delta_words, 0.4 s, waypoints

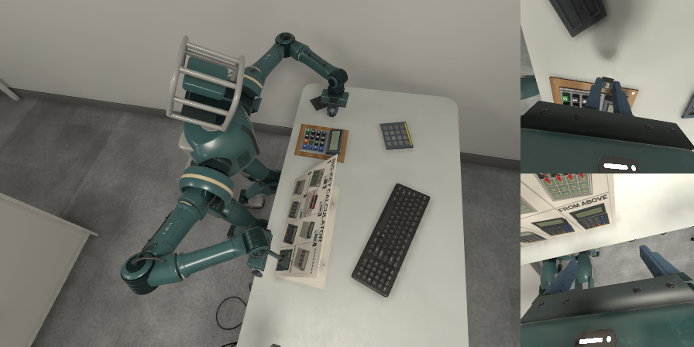R -102 948 183, 0 100 0, -26 0 -96, 110. L 208 1061 847, 0 100 0, 95 0 -31, 19. Base. Camera 1134, -11 88 46, 99 12 0

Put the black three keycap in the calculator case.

R right 0 L left 56 near 66 cw 42 close 3 B500500500
